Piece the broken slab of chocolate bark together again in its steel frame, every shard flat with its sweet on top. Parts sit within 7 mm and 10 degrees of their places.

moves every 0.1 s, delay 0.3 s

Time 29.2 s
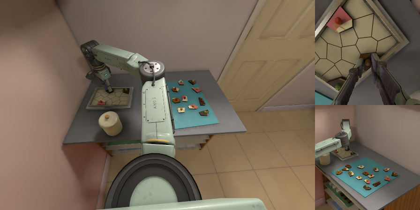C551 R421624388500600500428500569019e496565338

R515483493500496500514
R528486486500492500500
R540491480500488500500
R548496475500485500500
R553499472499484500500
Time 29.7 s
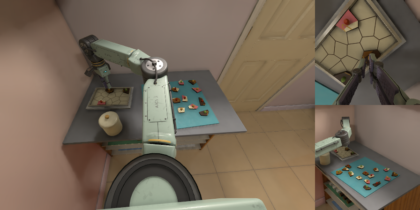C551 R428616385500600500423500564015e505560337

R554501472499484500500
R553501473499484499500
R555501472499484499500
R555501472499484500500
R555504472499484500500
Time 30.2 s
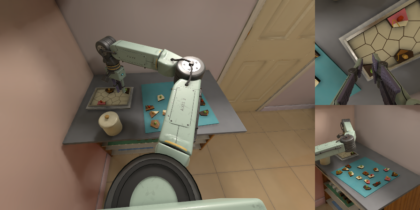C551 R456615370500600501408499539022e536559328

R550506474499485499500
R543509477499487499500
R534510482499490499500
R521508490499494500500
R508504496499497500500
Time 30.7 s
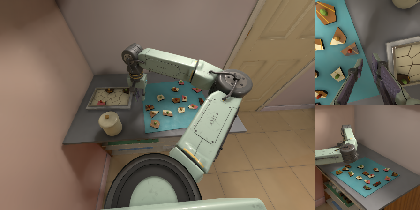C551 R481616357500600501401500514022e562562311

hold
hold
hold
R500505500
R500510499
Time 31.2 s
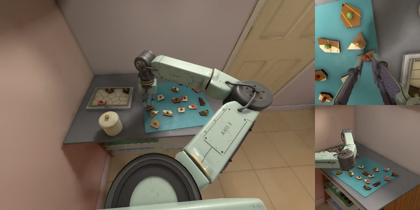C551 R489619353500600500400500506022e566564306

R500512499
R500511500500500500497
R501509500
R500506500
hold
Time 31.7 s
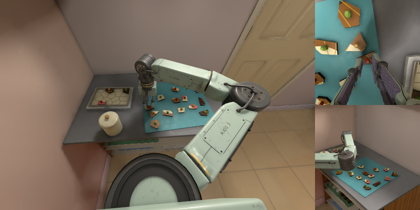C551 R489624353500600500400500506021e566566307

hold
R500500500500500500490
hold
hold
hold
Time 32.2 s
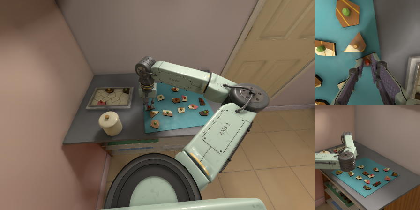C551 R489625353500600500400500506016e566567307

hold
R500500500500500500497
hold
hold
R500494500
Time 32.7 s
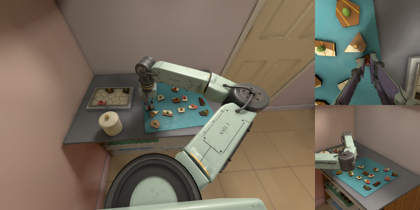C551 R489626353500600500400500506011e566567307

R500488500
R497482502500501500500
R492480505500502500500
R480481512500505500500
R468486520500509500500
